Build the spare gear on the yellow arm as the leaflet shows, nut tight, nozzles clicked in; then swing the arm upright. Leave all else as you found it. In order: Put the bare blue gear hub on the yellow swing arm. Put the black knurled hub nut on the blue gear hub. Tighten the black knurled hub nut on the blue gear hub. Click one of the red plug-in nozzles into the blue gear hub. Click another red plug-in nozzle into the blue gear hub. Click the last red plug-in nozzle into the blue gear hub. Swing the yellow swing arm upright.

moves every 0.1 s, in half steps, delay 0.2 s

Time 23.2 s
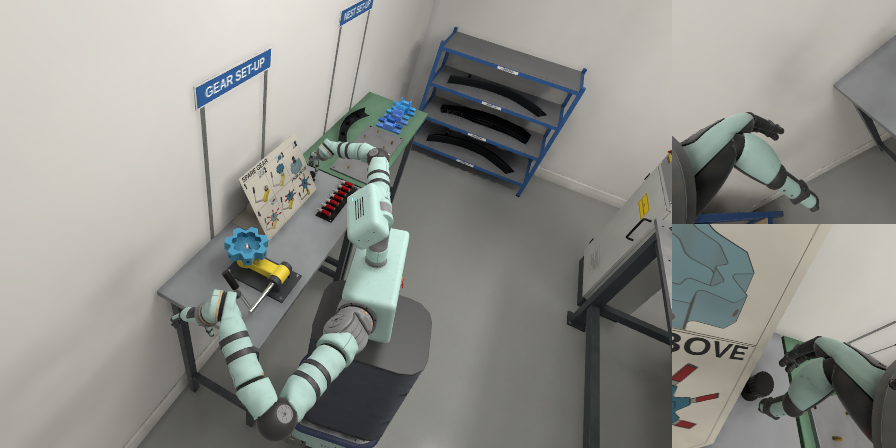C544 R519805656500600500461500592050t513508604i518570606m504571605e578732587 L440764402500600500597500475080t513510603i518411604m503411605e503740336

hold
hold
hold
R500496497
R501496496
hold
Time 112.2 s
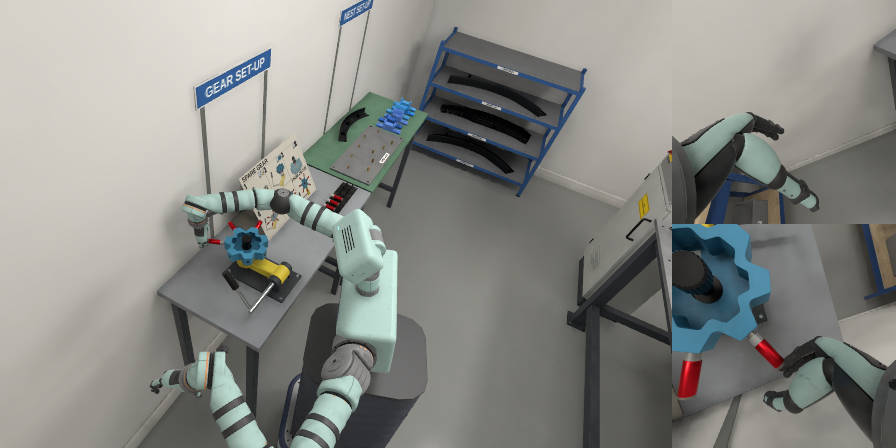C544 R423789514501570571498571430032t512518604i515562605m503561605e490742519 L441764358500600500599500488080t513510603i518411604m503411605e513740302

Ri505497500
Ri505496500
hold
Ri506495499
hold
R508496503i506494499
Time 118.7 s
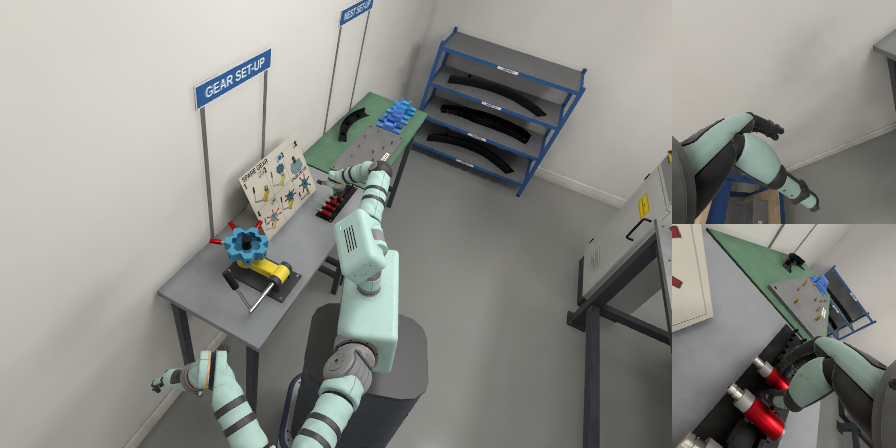C544 R550818622500600500545500590025t513521604i518559605m503558605e577726557 L441764359500600500599500488080t513510603i518411604m503411605e512741302

Rt500503500m500496500
Rt500503500m501500500
Rt500503500
Rt500503500m500501500
Rt500503500
Rt500506498i500495499m500497499
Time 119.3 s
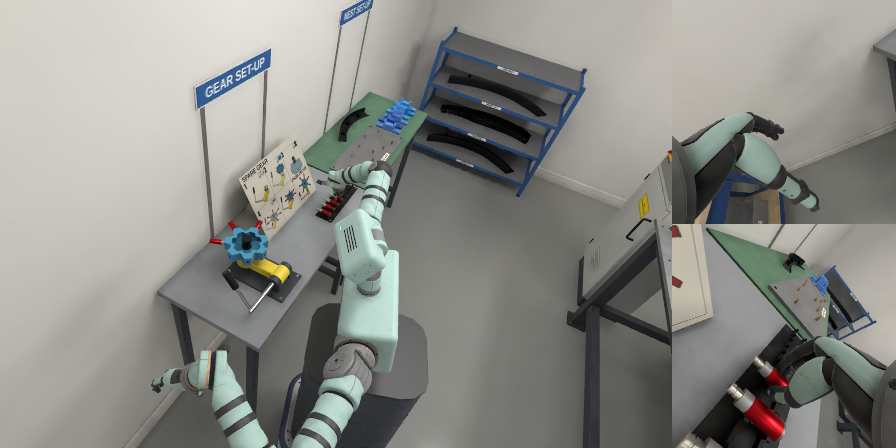C544 R550818622500600500544500590020t513525604i518559605m504556605e577726557 L441764359500600500599500488080t513510603i518411604m503411605e512741302

Rt501515495i499488497m500493498
Rt502522490i499483495m500490496
hold
R501490498t502522491i500488496m501489496
R500478500
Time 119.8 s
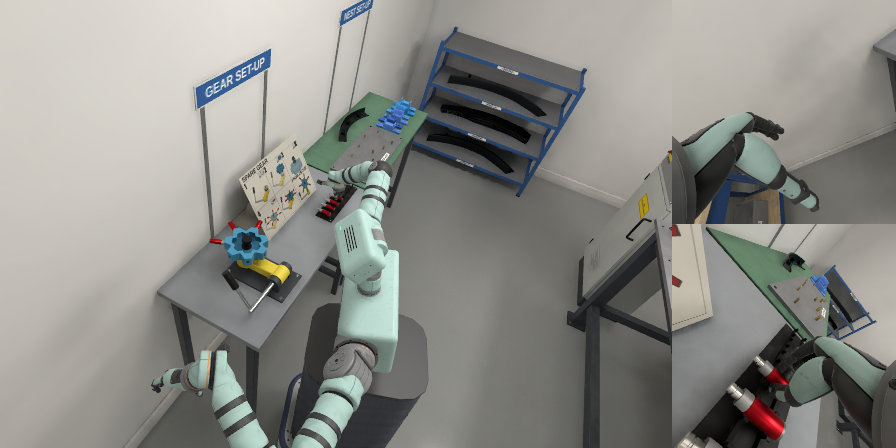C544 R550818622500600500545500590013t513529603i517554604m503555605e577726557 L441764359500600500599500488080t513510603i518411604m503411605e512741302

R498462496
R492450487499504502500
R479450471495510504500
R457462446493516507500e511496495
R438472428490522508500
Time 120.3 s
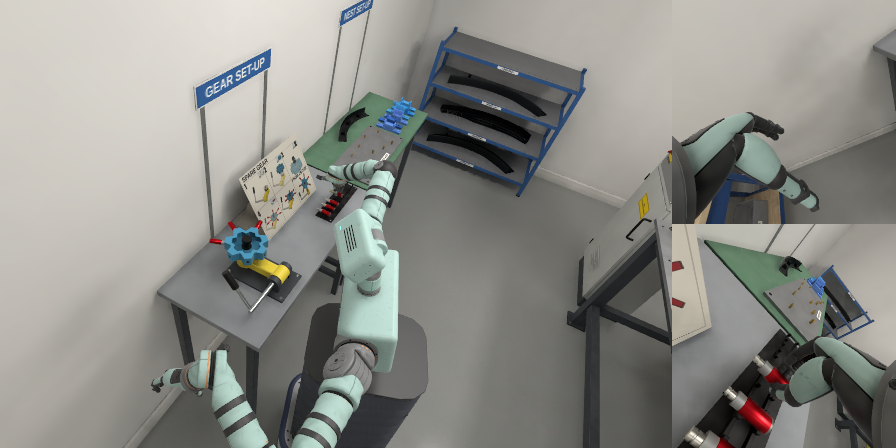C544 R548809620499600499547501589013t513529604i517554604m504555605e581724555 L441764359500600500599500488080t513510603i518411604m503411605e512741302

R428474418489526509500
R425476411489528509500
R425476409490528510500
R426474410489528512500
R426474410489528512500
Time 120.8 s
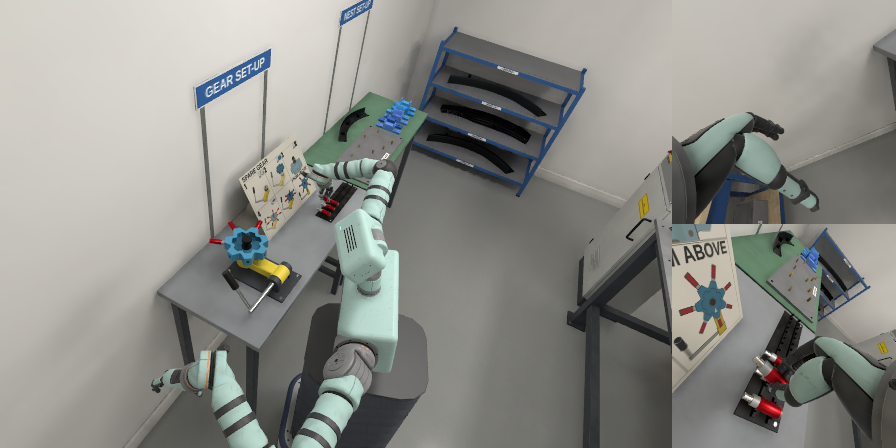C544 R530802599490599492565512575013t513529604i517554604m504554605e580723555 L441764359500600500599500488080t513510603i518411604m503411605e512741302

R424472410492526511500
R424470410493526510500
R424468410494526508500
R424466410497526508500
R425462411498526506500
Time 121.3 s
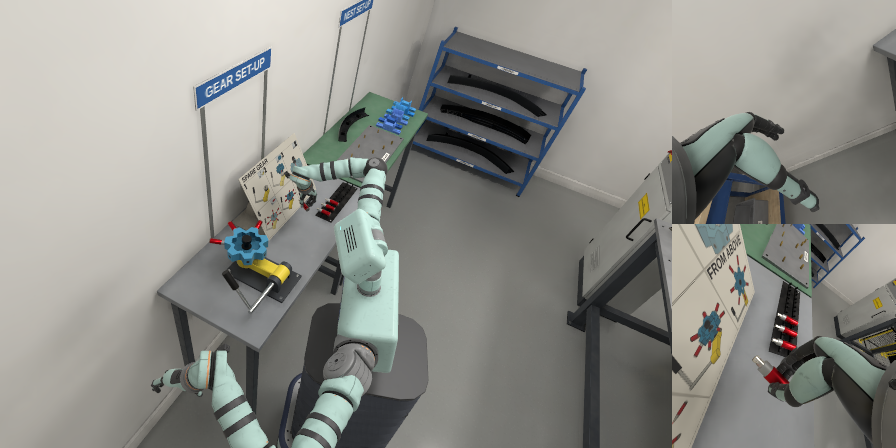C544 R506794572476597490581525554013t513529604i517554604m504554605e568725558 L441764359500600500599500488080t513510603i518411604m503411605e512741302

R424460413499524504500
R424458413501524506500e409504498
R426456414502524504500e403496489
R426450417503522500500
R426450417504520498500
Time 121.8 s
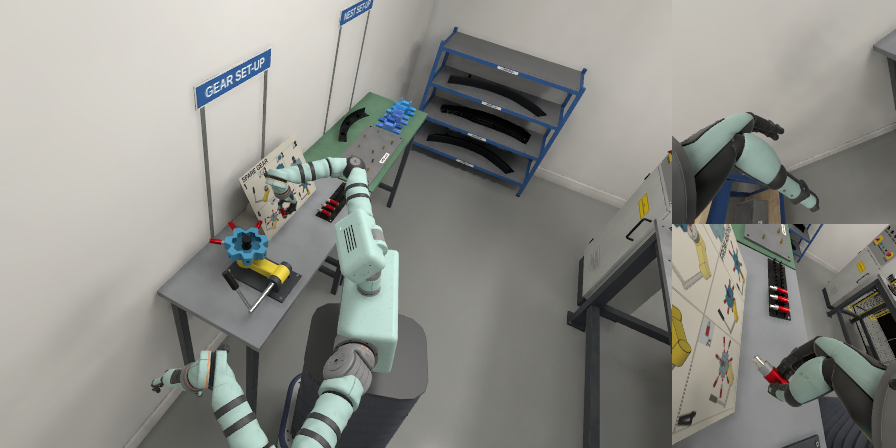C544 R487784551471596497589528536013t513529604i517554604m504554605e552727559 L441764359500600500599500488080t513510603i518411604m503411605e512741302

R426450417504520498500
R426450417504522498500
R426456414505524496500
R425464411502528497500e402480424
R429476409501532498500t500521491m500489495e411484418
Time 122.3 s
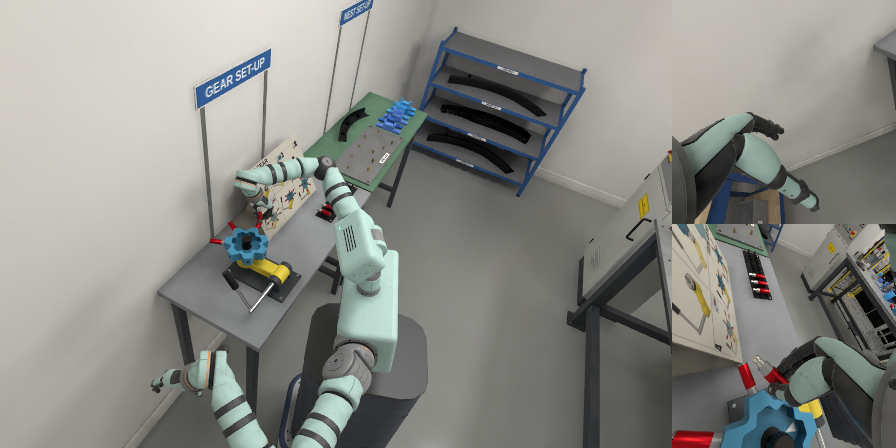C544 R466771528474596507596524517013t513529604i517554604m504554605e524724550 L441764358500600500599500488080t513510603i518411604m503411605e513741302

R430490408500536500500e417498416
R433510407497542500500e423528422
R441536410495550504500
R451558417494554508500
R459570423493554510500
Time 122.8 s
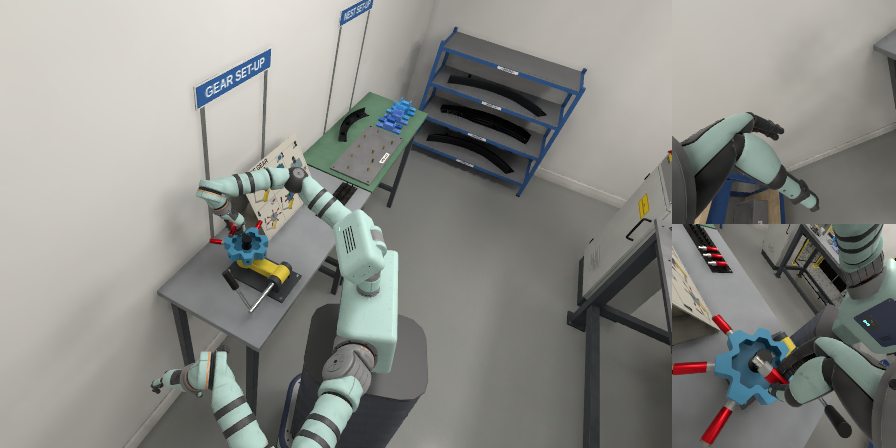C544 R445771499482597516595522477013t513529604i517554604m504554605e496727524 L441764358500600500599500488080t513510603i518411604m503411605e513741302

R470574435493548510500
R483566454493540510500
R494552477494528508500
R507536500497514505500i501489497
R511522512
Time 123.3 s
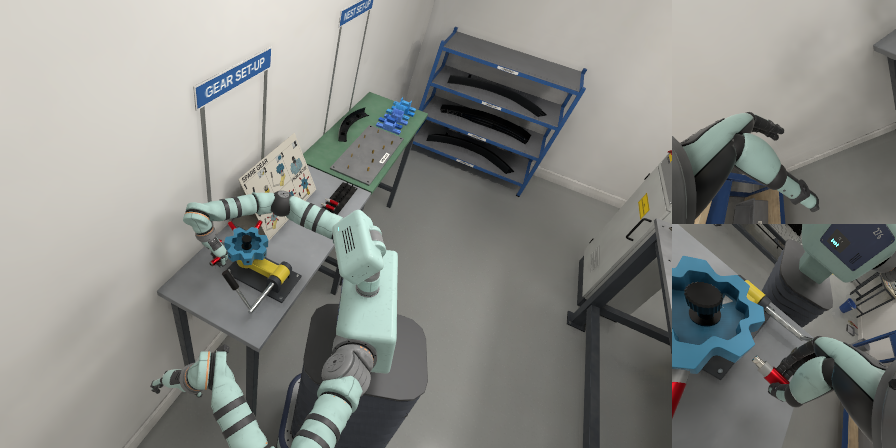C544 R438789483483597519576526441013t513529604i517554604m504554605e490746519 L441764358500600500599500488080t513510603i518411604m503411605e513741302

R508510510
hold
hold
hold
hold
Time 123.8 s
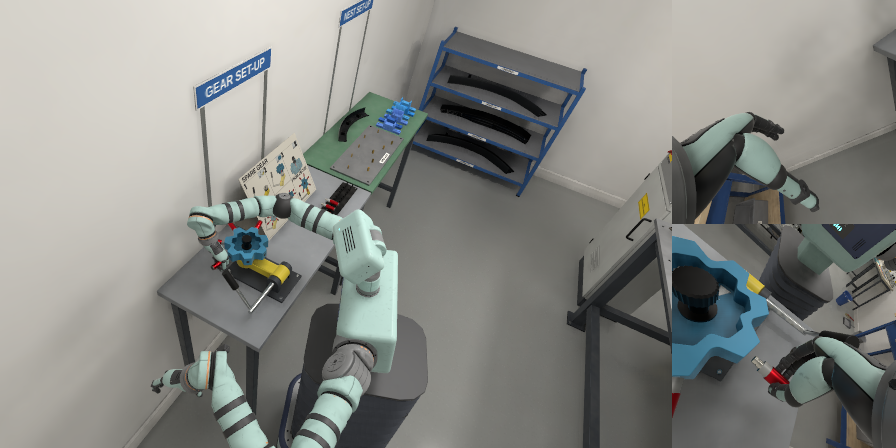C544 R439792484482597519575526439013t513529604i519554605m504554605e491749521 L441764358500600500599500488080t513510603i518411604m503411605e513741302

R505498503
hold
hold
R503498502
hold
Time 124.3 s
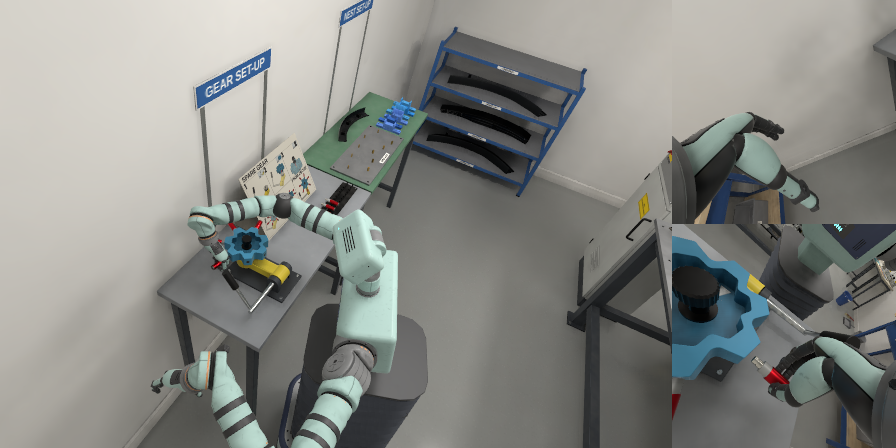C544 R439792485482597519575526439013t513529604i519554605m504554605e491749522 L441764358500600500599500488080t513510603i518411604m503411605e513741302

hold
R504498505500504500500
R507498507500506500500
R510498510500506500500
R511498512
R512496514
R514496512
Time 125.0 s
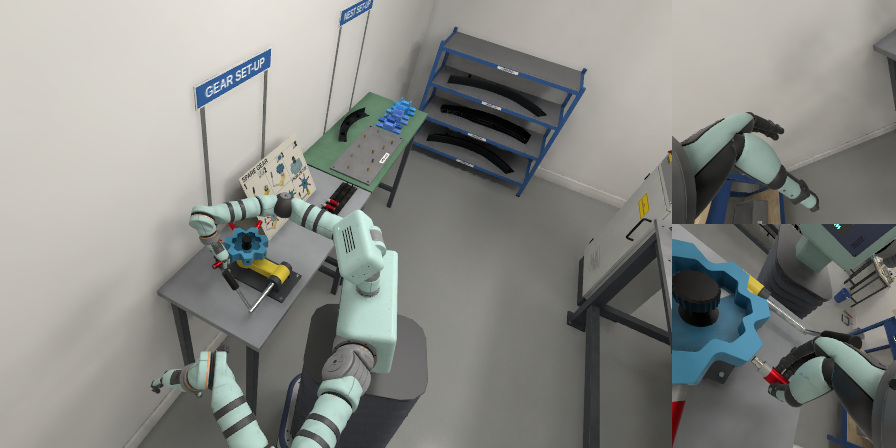C544 R440793486483597520573526437013t513529604i519554605m504554605e492750523 L441764358500600500599500488080t513510603i518411604m503411605e513741302

R512498511t503521491i499490497
R511498512
hold
hold
R505498506
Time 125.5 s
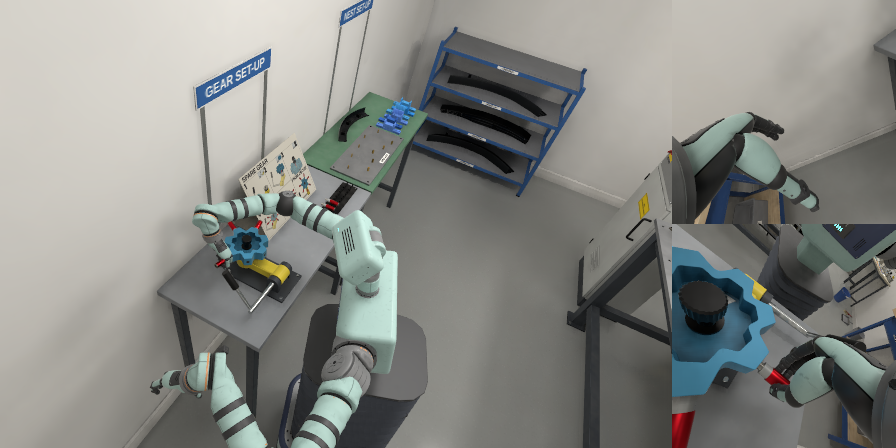C544 R442792488483597520573526436013t511529603i518554605m504555605e494750527 L441764358500600500599500488080t513510603i518411604m503411605e513741302

hold
Rt504516494i500492498m500490496
R504498505t501506499i500497500m500497499
R502498504t500499500i500501500m500501500
Rt500499500i500501500
R502498501t500499500i500502500m500502500
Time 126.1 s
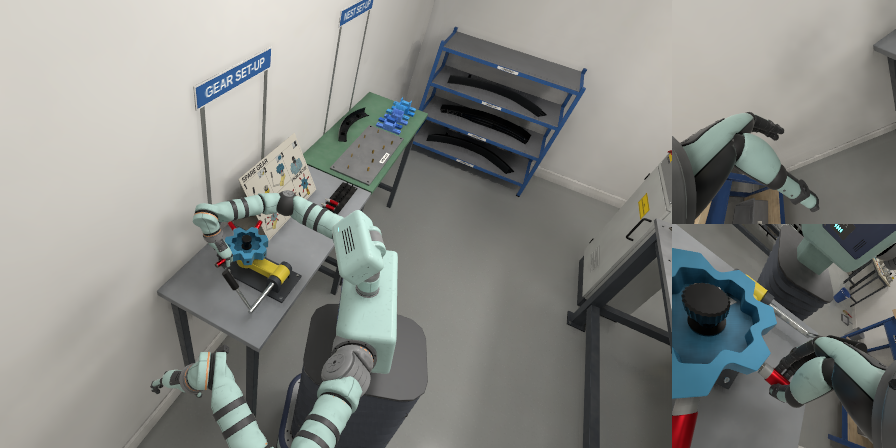C544 R442792488483597520573526436016t510527604i518555605m503556605e494750526 L441764358500600500599500488080t513510603i518411604m503411605e513741302

R501498498t500498500i500502500m500502500
R498498496t501493500i500506500m500506500
R492498490499498502500t502492500m500504500
R487496481i500503500
R477496470498498503500
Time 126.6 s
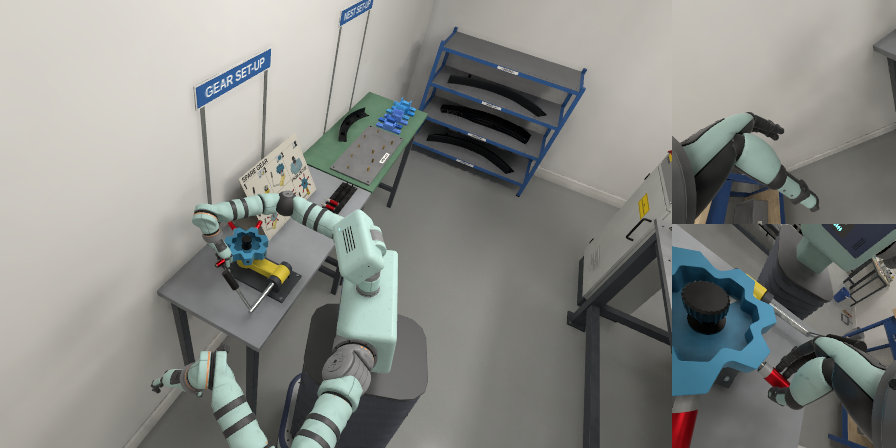C544 R441793488483597520573526436025t511523604i518560605m503560606e494750526 L441764358500600500599500488080t513510603i518411604m503411605e513741302

R471498465498496503500t501498500
R469496481498498503500
R473494501
R481496513
R490494522
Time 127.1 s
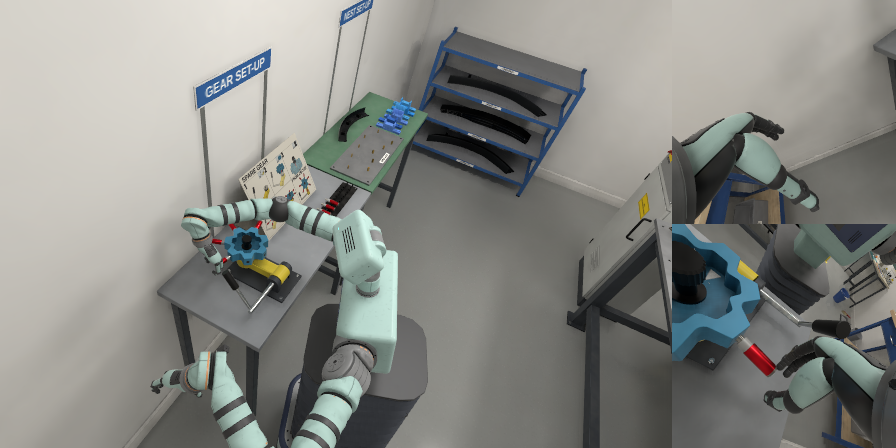C544 R432792481481597517574526437031t513518604i518562605m503562606e488748515 L441764358500600500599500488080t513510603i518411604m503411605e513741302

R502494521
R511494515
R514494515500498500500
R516494519i501499500
R517496521
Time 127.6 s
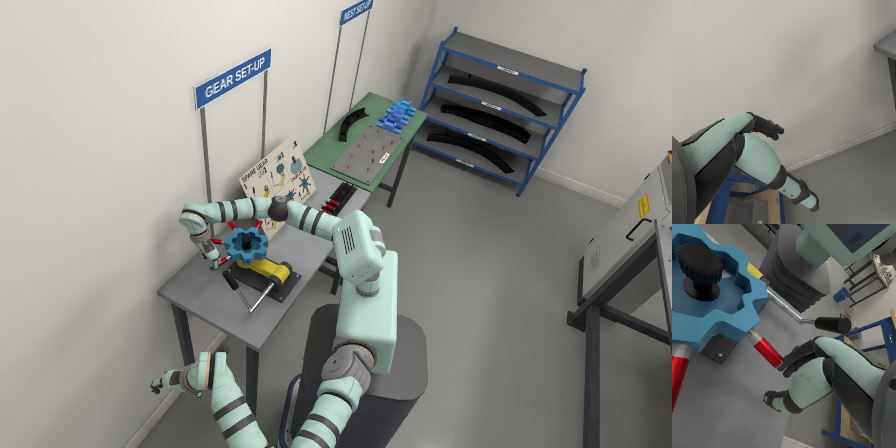C544 R431791484480597517573526437031t513518604i517562605m503562606e488747515 L441764358500600500599500488080t513510603i518411604m503411605e513741302

R517498521
Ri504499501
hold
R511498512i505498501
Ri505497500
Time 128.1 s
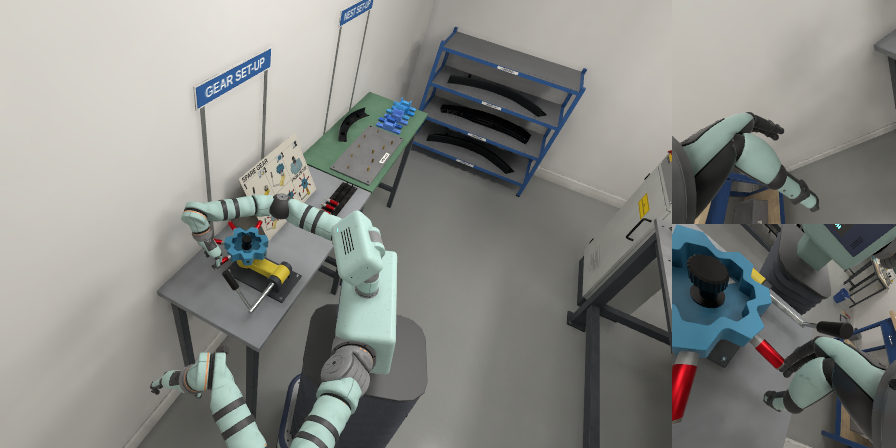C544 R433791486480597517573526437032t513518604i514562606m503562606e490747519 L441764358500600500599500488080t513510603i518411604m503411605e513741302

Ri506497500
R504498505i506497499
R498494496i506497499
R496478492
R497462493i503497500
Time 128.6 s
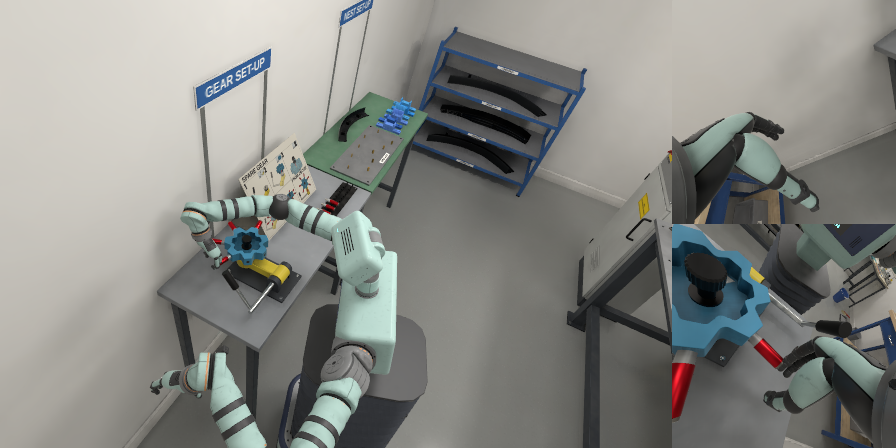C544 R432791486481597517573526437031t513518604i517562605m503562606e490747518 L441764358500600500599500488080t513510603i518411604m503411605e513741302

R517456504500490500500i502499500
R541458521498480499500i499501500
R570460546497470498500i497502500e535482568
R592462564497462498500
R602464571495458497500
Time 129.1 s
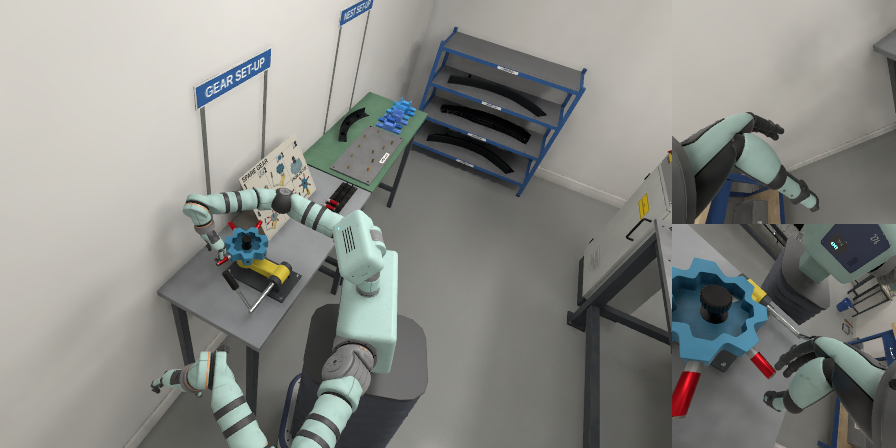C544 R439780490479597513582525448031t513518604i520560605m503562606e493740524 L441764358500600500599500488080t513510603i518411604m503411605e513741302

R602470574496458495500
R600478577497458493500
R598488583499460492500
R593496587499462492500
R588504591499462492500
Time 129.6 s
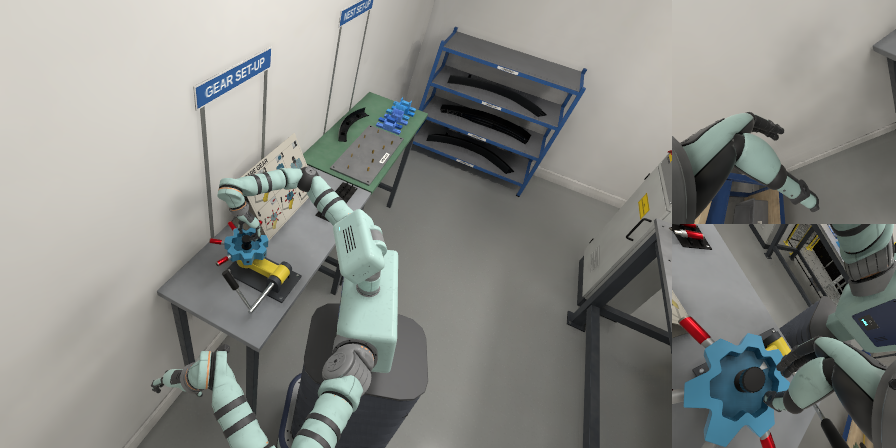C544 R466774510478597502596522483031t513518604i518561605m503562606e515731546 L441764358500600500599500488080t513510603i518411604m503411605e513741302

R585512596500464493500
R581516598500468493500
R578522598500468493500
R575526599502468494500
R573528598502470494500
